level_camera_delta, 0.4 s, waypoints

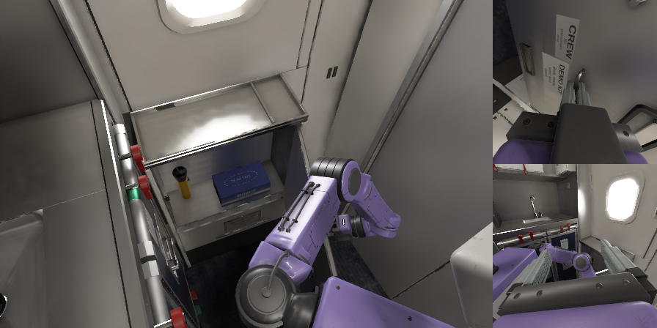R 398 400 293, -97 7 24, 22 -15 96, 94. L 207 980 414, -88 47 6, -48 -88 -5, 8. Camera 1131, 0 83 56, 100 0 0

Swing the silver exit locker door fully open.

R500500500 L511500503501497499492
